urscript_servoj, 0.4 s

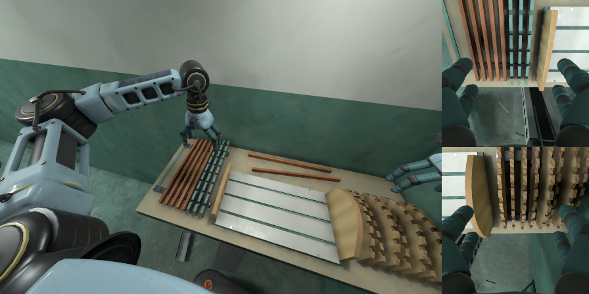R joints 101 58 -92 79 95 -98 104, 530 -369 262, 0 0 -100, 13 -99 0, 96, tips 19 -56 131, 19 57 132, -19 57 132, -19 -57 132. L joints 102 60 -90 108 -81 98 -35, 452 254 262, 0 0 -100, 13 -99 0, 97, tips 19 56 131, 19 -57 131, -19 -57 131, -19 57 131. Torso joints 756. Base. Camera 128 34 619, 65 29 -70, 41 -91 0
servoj([1.7711, 1.0072, -1.6097, 1.3767, 1.6502, -1.7166, 1.8127]) # right
rq_move(35) # right
set_thumb([0.019, -0.056, 0.131]) # right
set_index([0.019, 0.057, 0.132]) # right
set_middle([-0.019, 0.057, 0.132]) # right
set_ring([-0.019, -0.057, 0.132]) # right
servoj([1.7789, 1.0461, -1.5727, 1.8776, -1.4165, 1.7088, -0.6024]) # left
rq_move(35) # left
set_thumb([0.019, 0.056, 0.131]) # left
set_index([0.019, -0.057, 0.131]) # left
set_middle([-0.019, -0.057, 0.131]) # left
set_ring([-0.019, 0.057, 0.131]) # left
set_torso([0.756])
set_base([0.000, 0.000, 0.0000])

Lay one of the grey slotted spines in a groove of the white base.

servoj([1.6386, 1.0971, -1.6368, 1.3242, 1.6008, -1.5705, 1.6661]) # right
rq_move(103) # right
set_thumb([0.019, -0.039, 0.131]) # right
set_index([0.019, 0.040, 0.131]) # right
set_middle([-0.019, 0.040, 0.131]) # right
set_ring([-0.019, -0.040, 0.131]) # right
servoj([1.6383, 1.0168, -1.6388, 1.7917, -1.5388, 1.5517, -0.6705]) # left
rq_move(102) # left
set_thumb([0.019, 0.039, 0.131]) # left
set_index([0.019, -0.041, 0.131]) # left
set_middle([-0.019, -0.041, 0.131]) # left
set_ring([-0.019, 0.041, 0.131]) # left
set_base([0.000, 0.000, -0.0001])
